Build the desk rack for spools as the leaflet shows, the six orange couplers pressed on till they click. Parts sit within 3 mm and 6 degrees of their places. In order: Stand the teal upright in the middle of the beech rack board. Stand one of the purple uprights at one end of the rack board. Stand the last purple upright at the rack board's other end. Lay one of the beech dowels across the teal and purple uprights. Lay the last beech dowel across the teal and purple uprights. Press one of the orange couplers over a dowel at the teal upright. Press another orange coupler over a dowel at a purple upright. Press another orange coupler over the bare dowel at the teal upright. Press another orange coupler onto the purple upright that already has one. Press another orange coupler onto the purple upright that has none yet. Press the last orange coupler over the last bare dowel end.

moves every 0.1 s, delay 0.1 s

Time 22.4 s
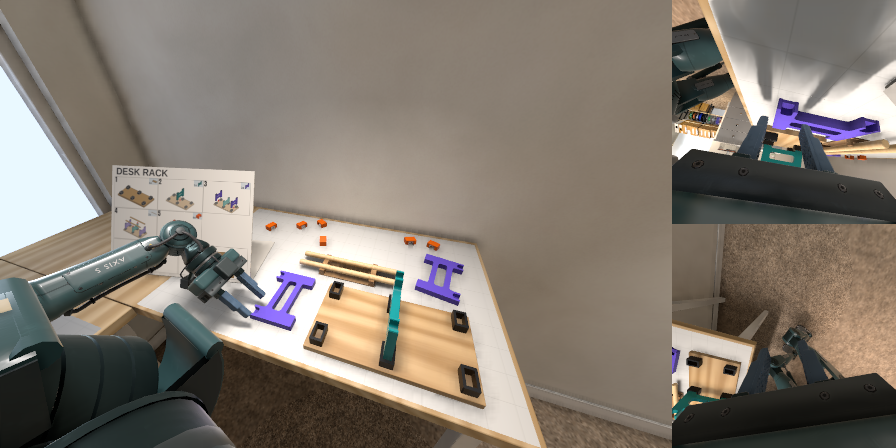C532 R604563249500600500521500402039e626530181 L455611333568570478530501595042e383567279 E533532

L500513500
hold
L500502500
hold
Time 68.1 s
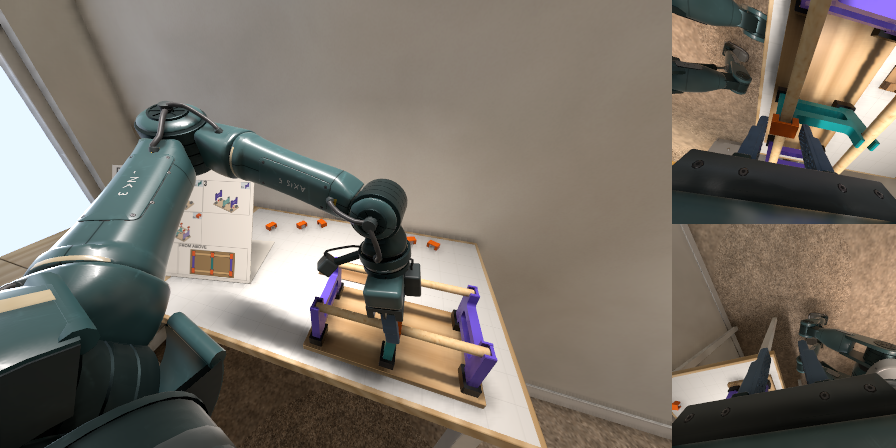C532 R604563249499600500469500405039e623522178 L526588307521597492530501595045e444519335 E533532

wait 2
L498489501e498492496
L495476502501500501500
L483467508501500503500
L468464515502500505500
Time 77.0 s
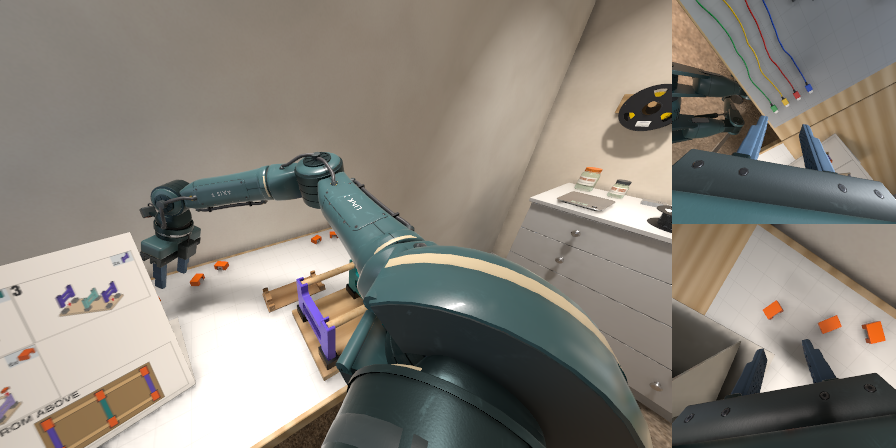C529 R395596352463593494507509599050e487537347 L401564199500600500403500526045e415528127 E440529

R465517496507484505500
R480515497503492503500
R491508498
hold
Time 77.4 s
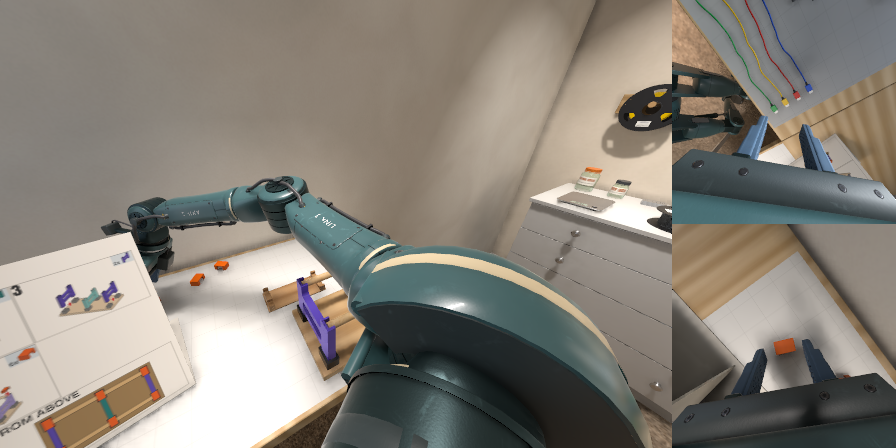C529 R382603351459591494486500599050e478543341 L401564199500600500403500526045e415528127 E440529

R499499500500500501500
hold
hold
hold
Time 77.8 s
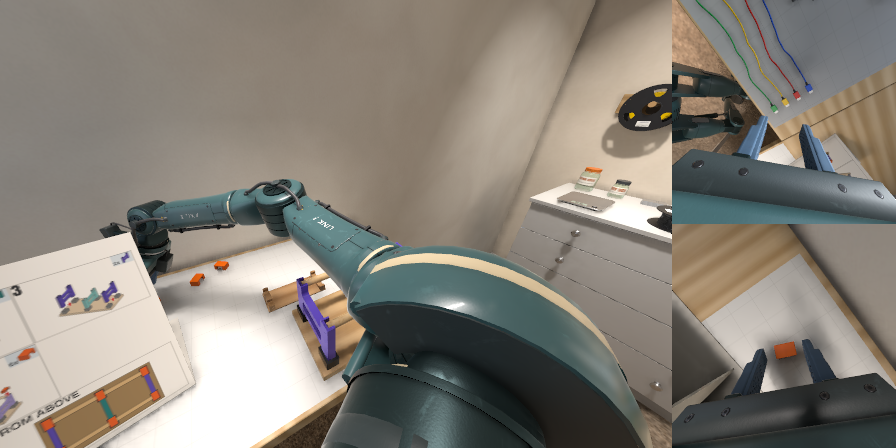C529 R382603350458591494486500599050e478543341 L401564199500600500403500526045e415528127 E440529

hold
R500507499
R500515499
R500521499
R500521499500500500495e498508498
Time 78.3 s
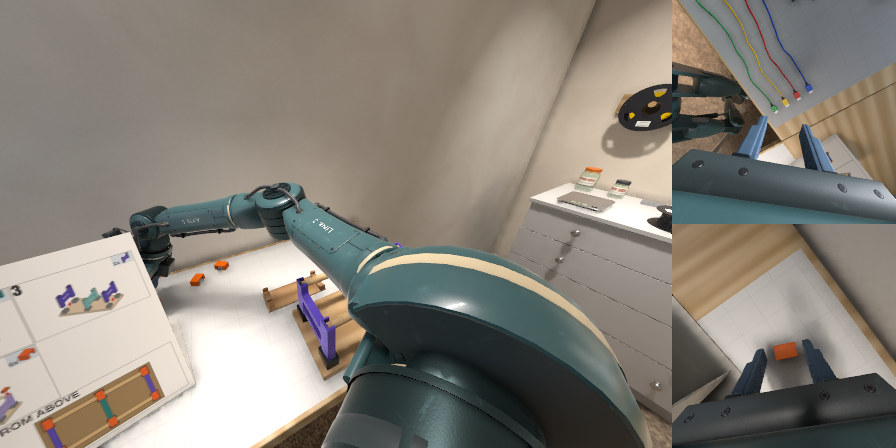C529 R382609350458591494486500599050e477546341 L401564199500600500403500526045e415528127 E440529

R500517499e497505498
R501513499
R500507500
hold
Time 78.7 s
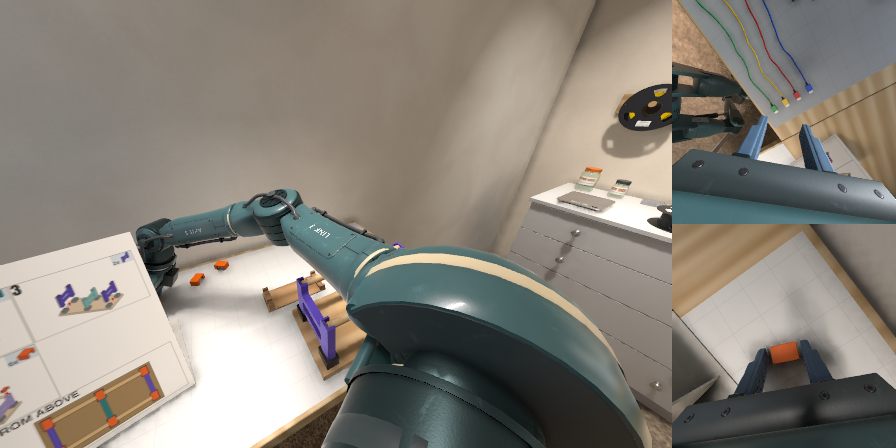C529 R382615350458591494486500599045e477548340 L401564199500600500403500526045e415528127 E440529

hold
R500499500500500500460
R500500500500500500460
R500500500500500500460
R500500500500500500465
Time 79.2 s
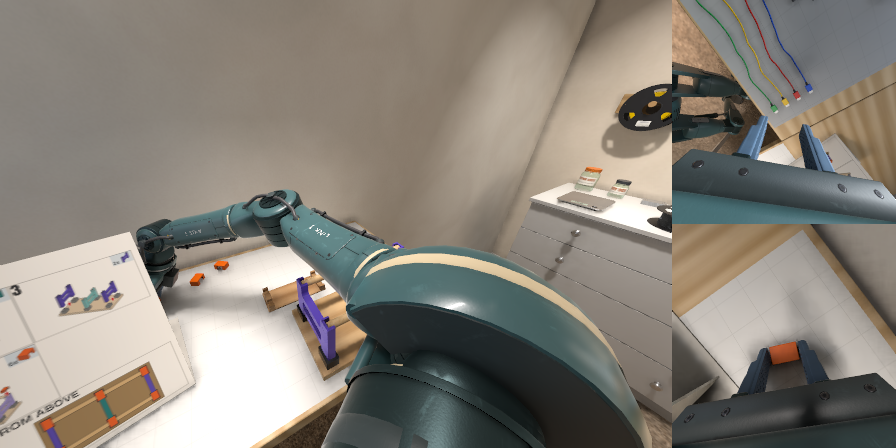C529 R382614350458591494486500599035e477548340 L401564199500600500403500526045e415528127 E440529

hold
hold
R506492500
R514483499500499500500
R528477498500496500500
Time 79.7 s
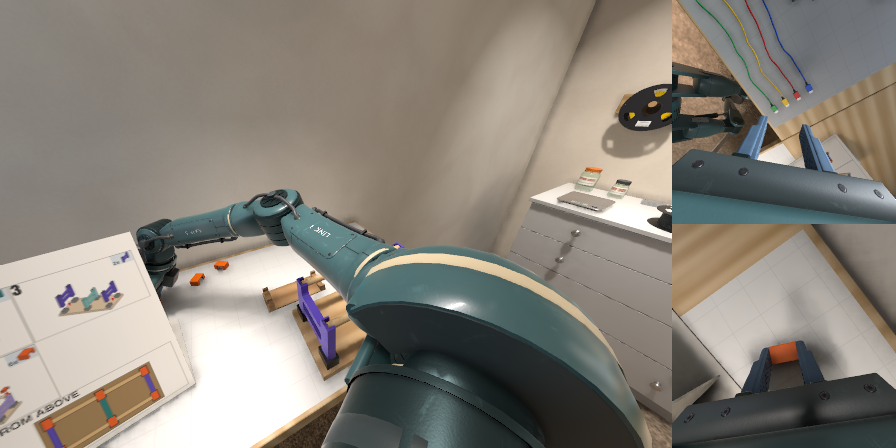C529 R384612350458590494485500599034e480545343 L401564199500600500403500526045e415528127 E440529

R542477496500495499500
R551477496500494499500
R554478495499494499500
R554480495499494499500
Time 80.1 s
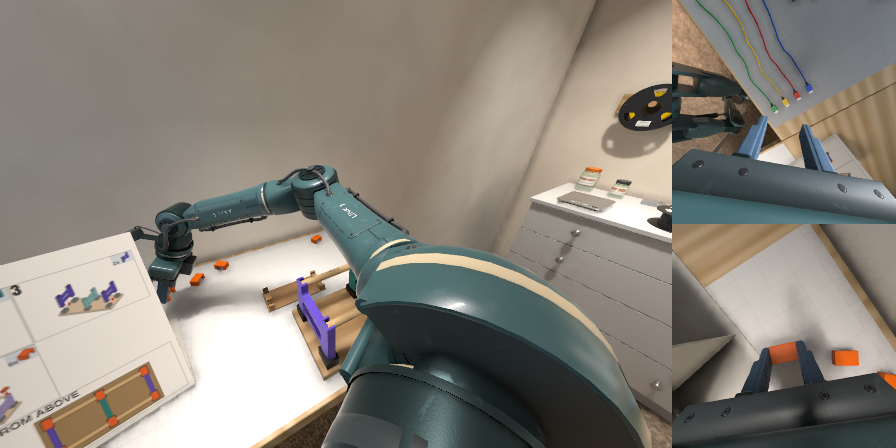C529 R399603349459591492479499598034e495538351 L401564199500600500403500526045e415528127 E440529

R555481495500493499500
R555481495500493499500
R556481495499494499500e555496503
R554482495499494499500
